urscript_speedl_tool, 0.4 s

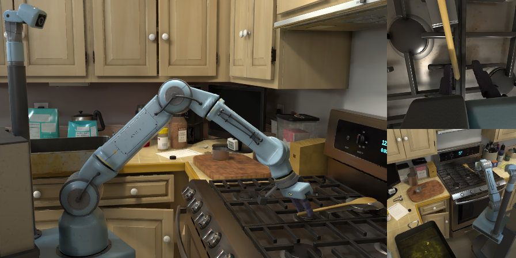R 321 420 1120, 46 89 -5, 32 -22 -92, 36. Base. Camera 1390, 0 16 99, 100 0 0

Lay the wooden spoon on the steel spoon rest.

speedl(in_tool([0.003, 0.007, -0.159, 0.00, 0.00, 0.00]), a=5)
rq_move(128)
set_base([0.000, 0.000, 0.000])
